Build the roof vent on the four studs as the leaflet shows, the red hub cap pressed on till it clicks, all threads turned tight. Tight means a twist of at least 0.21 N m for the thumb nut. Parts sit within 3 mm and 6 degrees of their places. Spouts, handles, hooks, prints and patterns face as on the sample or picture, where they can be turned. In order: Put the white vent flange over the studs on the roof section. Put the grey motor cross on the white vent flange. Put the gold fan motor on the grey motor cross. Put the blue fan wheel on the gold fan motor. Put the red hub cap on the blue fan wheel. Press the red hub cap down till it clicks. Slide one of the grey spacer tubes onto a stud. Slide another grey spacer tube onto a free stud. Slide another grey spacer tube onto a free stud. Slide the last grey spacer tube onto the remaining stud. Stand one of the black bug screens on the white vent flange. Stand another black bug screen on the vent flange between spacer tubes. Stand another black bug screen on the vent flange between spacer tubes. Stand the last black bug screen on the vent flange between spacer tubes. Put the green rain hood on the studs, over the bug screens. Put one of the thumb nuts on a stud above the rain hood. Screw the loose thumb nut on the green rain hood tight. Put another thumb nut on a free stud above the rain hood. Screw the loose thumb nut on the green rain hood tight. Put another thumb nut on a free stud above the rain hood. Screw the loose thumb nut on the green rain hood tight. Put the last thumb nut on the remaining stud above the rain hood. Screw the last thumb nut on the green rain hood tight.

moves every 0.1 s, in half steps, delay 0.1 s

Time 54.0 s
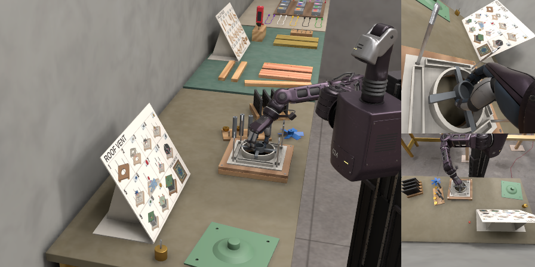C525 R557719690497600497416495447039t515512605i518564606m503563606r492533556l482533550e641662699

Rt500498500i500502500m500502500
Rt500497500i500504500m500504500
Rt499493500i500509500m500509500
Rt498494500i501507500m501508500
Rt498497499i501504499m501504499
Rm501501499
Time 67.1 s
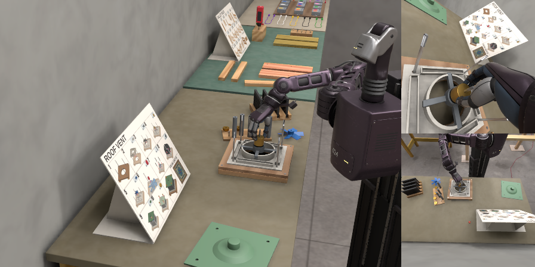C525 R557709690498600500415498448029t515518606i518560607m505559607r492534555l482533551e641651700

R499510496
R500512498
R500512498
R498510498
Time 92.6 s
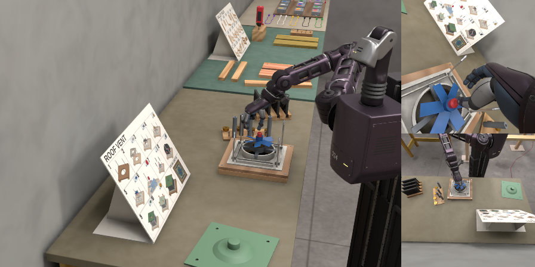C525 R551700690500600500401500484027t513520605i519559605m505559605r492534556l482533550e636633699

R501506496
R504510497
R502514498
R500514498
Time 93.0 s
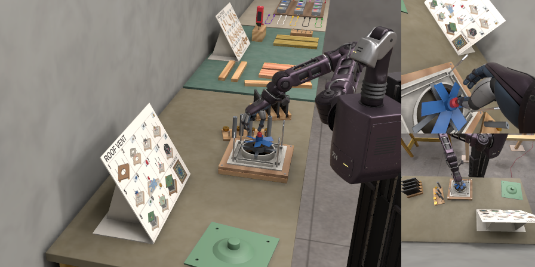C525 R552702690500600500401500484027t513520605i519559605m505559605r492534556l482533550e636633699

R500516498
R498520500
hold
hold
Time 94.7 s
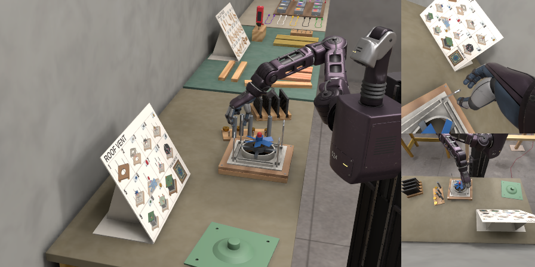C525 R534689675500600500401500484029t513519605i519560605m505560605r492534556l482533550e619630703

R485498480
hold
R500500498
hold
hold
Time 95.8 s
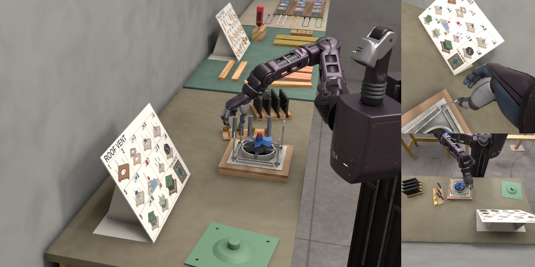C525 R532689674500600500401500485029t513519605i519560605m505560605r492534556l482533550e615631707

B469468482
B464463479
B458458476
B455455475
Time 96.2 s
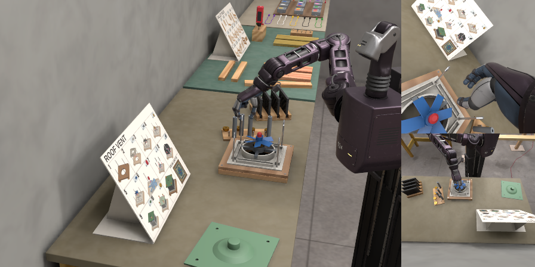C525 R545689695500600500401500490029t513519605i519560605m505560605r492534556l482533550e629631724

B453453473
B450451472
B451452472
B451452473
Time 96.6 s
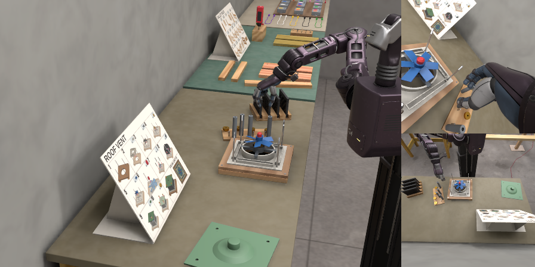C525 R567689727499600500400499498029t513519605i519560605m505560605r492534556l482533550e653631748

B454454474
B457457476
B462461478
B466466481
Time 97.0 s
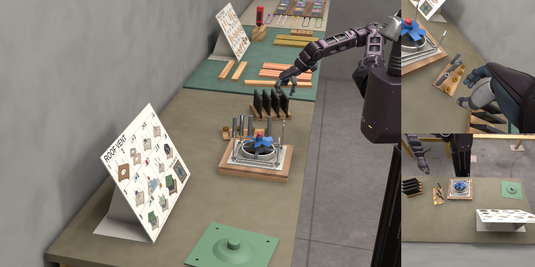C525 R592689756499600500400499506029t513519605i519560605m505560605r492534556l482533550e678631770

B473473484
B479479488
B487486492
B494494496
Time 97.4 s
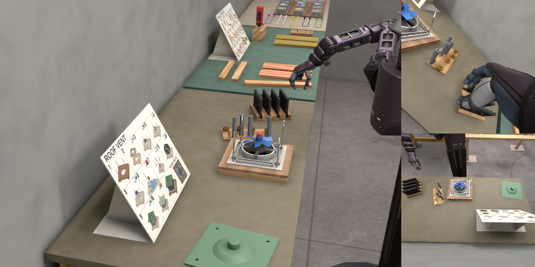C525 R608689773499600500401499511029t513519605i519560605m505560605r492534556l482533550e695631783

hold
hold
hold
hold
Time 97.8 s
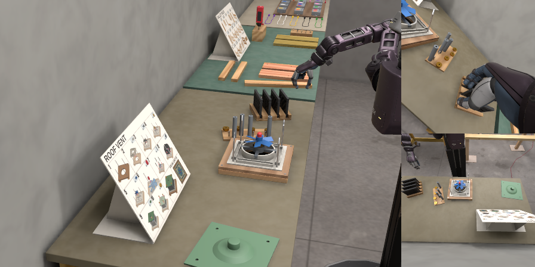C525 R609689774499600500401499511029t513519605i519560605m505560605r492534556l482533550e697631785

R489502496
R475504486
R451508473
R432510464
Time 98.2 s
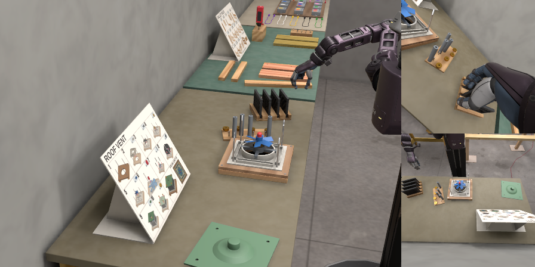C525 R608690773499600500401499511029t513519605i519560605m505560605r492534556l482533550e695632786

R412514455
R403514453
R398516447
R398516447
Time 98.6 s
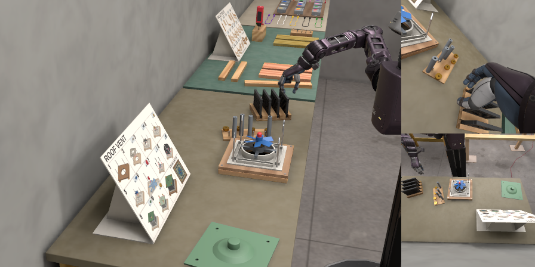C525 R592692766500600500401500511029t513519605i519560605m505560605r492534556l482533550e676642792

R398514447
R398514447
R400516447500502500500e381568464
R400516447e388542457
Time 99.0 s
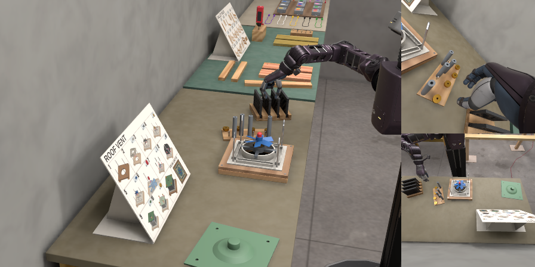C525 R572695756500600500401500511029t513519605i519560605m505560605r492534556l482533550e652660791

R400514447e397518454
R400516447e405504450
R403522449e413492449
R410530454502500502500e421496446
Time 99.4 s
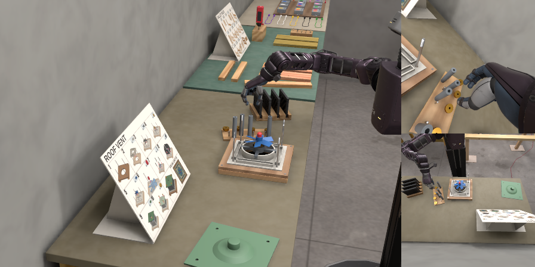C525 R553699746501600499401501512029t513519605i519560605m505560605r492534556l482533550e630666782

R434546466
R458560478
R482556491
R497540496
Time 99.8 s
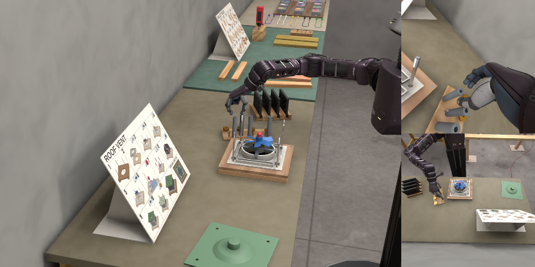C525 R538707739501600500401501512029t513519605i519560605m505560605r492534556l482533550e618668773

R504520499
hold
R502500498
hold
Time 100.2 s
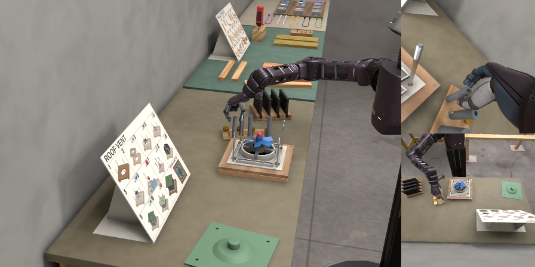C525 R538713739500600500401500512029t513519605i519560605m505560605r492534556l482533550e618670772

hold
hold
hold
R504496497
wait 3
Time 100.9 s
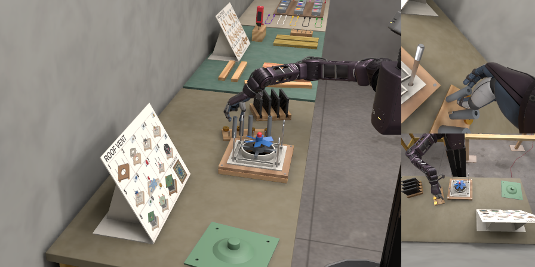C525 R538712739500600500401500512029t513519605i519560605m505560605r492534556l482533550e618670772

Rt501508500i498494500m498494500
Rt501512500i499494501m498493502
Ri499494500m498493501
Ri500493500m500492500
Ri499493499m500493498
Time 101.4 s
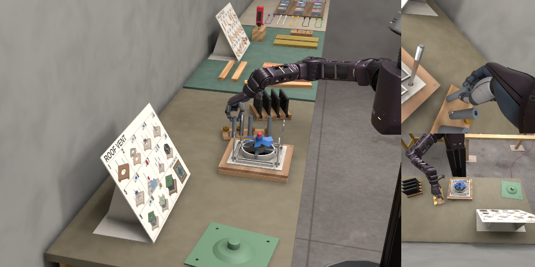C525 R538712739500600500401500512013t514529605i518554606m503554607r492534556l482533550e618670772

Rt500505499i499493499m501489497
Rt499508497i499491498m501488495
Rt499510496i500490497m501488494
Rt498513496i500490497m500489494
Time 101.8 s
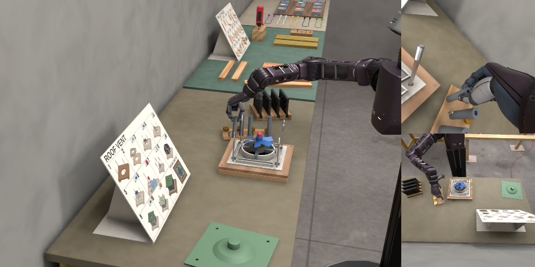C525 R538712739500600500401500512010t514525606i517548606m504548606r492534556l482533550e618670772

Rt499518494m500490494
Rt499523493i499494497m500492495
hold
hold
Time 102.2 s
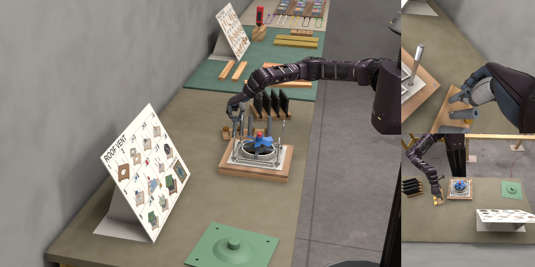C525 R538712739500600500401500512009t513526605i518547605m502547605r492534556l482533550e618670772

R502484500
R502468498
R503438495500498500500t496505498i500500501m502498500
R504414487500494500500t496507497m503497500e492454503
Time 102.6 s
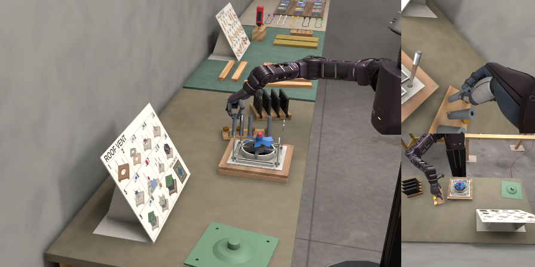C525 R538709739500600500401500512008t514528605i518548605m502549605r492534556l482533550e618669772

R507394470498484498500t496509497i499499500m503495500e490430504
R509392456497474496500t498512496i499498499m502491497e488420498
R511392444497466496500t500514496i499500499m501487494
R512396435495462497500t502516495m500487494
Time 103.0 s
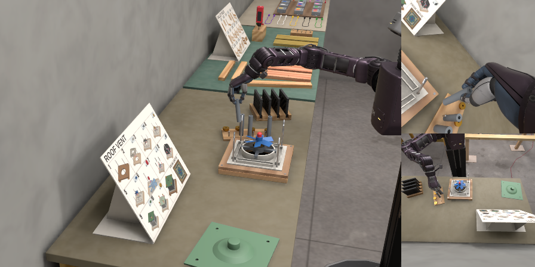C525 R539689733501600499400501500010t510528605i517550606m505552608r492534556l482533550e616658772

R513400429495458495500e487418480
R513408431495458495500e490406477
R512438437495462497500t500504499i501495499e490436477
R513474443495468497500t500506499i501494499
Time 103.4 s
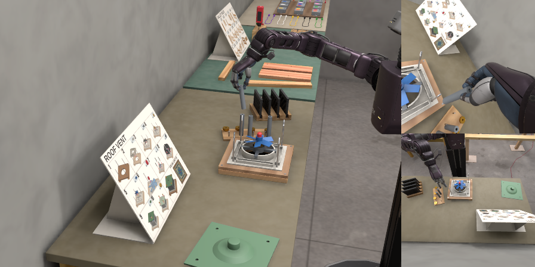C525 R541670720505600497404504472010t511529605i517551606m506552608r492534556l482533550e613643768

R507508465498480498500t500509498
R503522483t501515496
R501520496500498500500t502521494
Rt503525491i500497499m499491496
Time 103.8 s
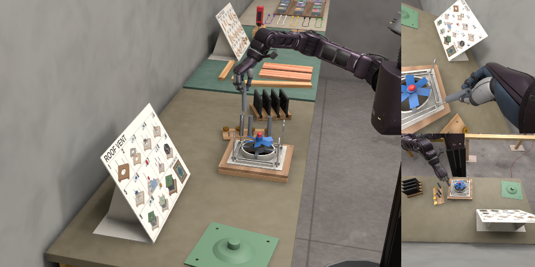C525 R542672714507600496408505461010t511526606i518547606m506549607r492534556l482533550e611641766

hold
hold
R504500497502500502500t498504498
R506502497503500506500t498504498
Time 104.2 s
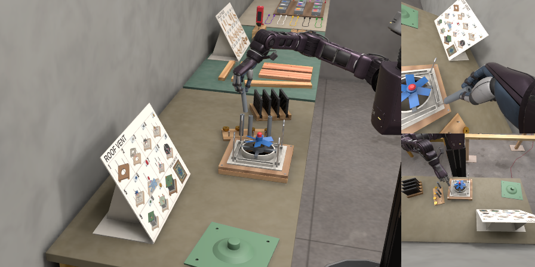C525 R542672714507600496408505460009t513530605i519550606m505552608r492534556l482533550e611642766

R506504497506500509500t498506497
R506506497508500511500t499513496
R506506497507500509500t500518494i500497499
R506504497505500507500t502523493
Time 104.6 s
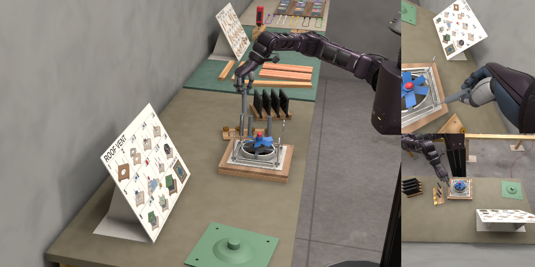C525 R543673714501600500408501461010t511525605i519547605m505549607r492534556l482533550e612642767

R504500497503500506500
hold
Rt499505499
Rt499505499
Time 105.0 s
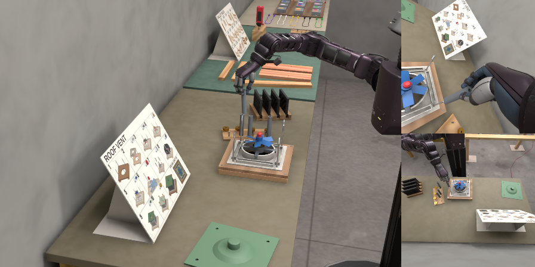C525 R543674714498600502408499461009t512529605i520549606m505552608r492534556l482533550e613642768

Rt499508498
R502500500t500513496
R502500500500500502500t501518494
R504500499501500504500t502522492
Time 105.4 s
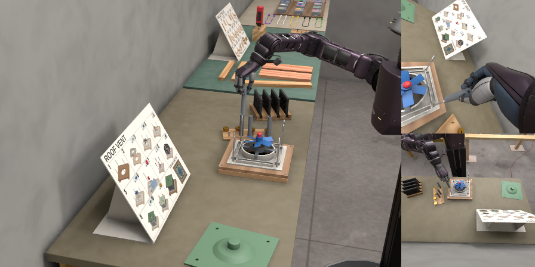C525 R543674714498600502408499461010t512526606i519547605m505550607r492534556l482533550e613642768

R504498499499500506500
R504498499499500506500
R504500499499500506500
R504504499
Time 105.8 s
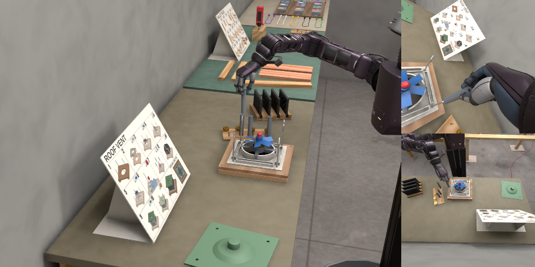C525 R543674714494600502408495461009t512529605i520549606m505552608r492534556l482533550e614643769

R504506499501500504500
R502508498
R502510498
R502508498
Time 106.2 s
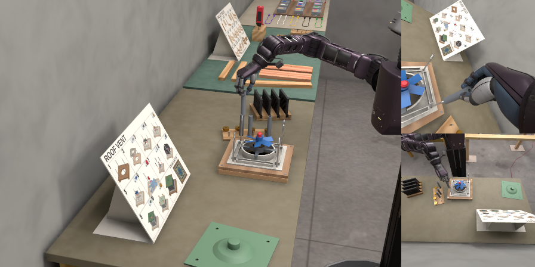C525 R543675714492600502408493461009t512529605i520549606m505552608r492534556l482533550e615644770

hold
hold
R502500498
hold
hold
R502502498
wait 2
R502514498
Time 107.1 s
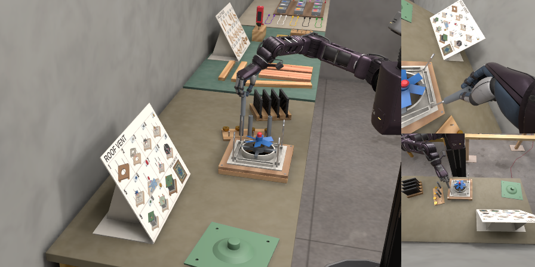C525 R543676714492600502408493461009t512529605i520549606m505552608r492534556l482533550e615644770

R502530498
R502554498t498502500
R500576498i500498499e506528509
R500586498i500501501e501530504
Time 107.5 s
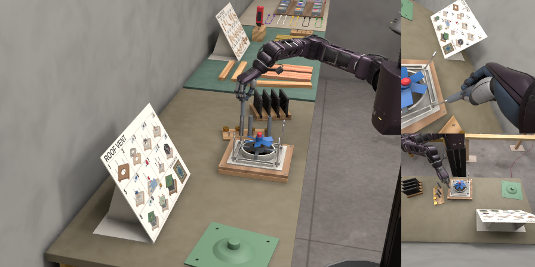C525 R543682714491600502408492460007t512529605i519545605m505552607r492534556l482533550e615646770

R500588500500500500500t498507498i500499499e503534506
R502586500t499514496i499498499
R502576498t500519493
R504558499
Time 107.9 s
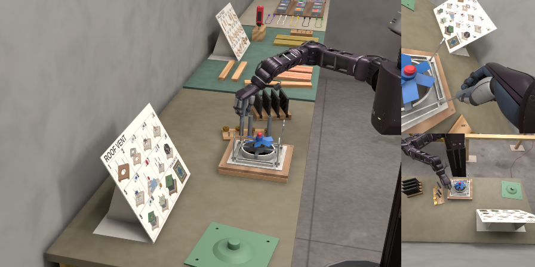C525 R543698714491600502409493460009t512526606i519546605m505550607r492534556l482533550e615653771

R504536499
R504518499t498507499
Rt499509498
Rt500513498
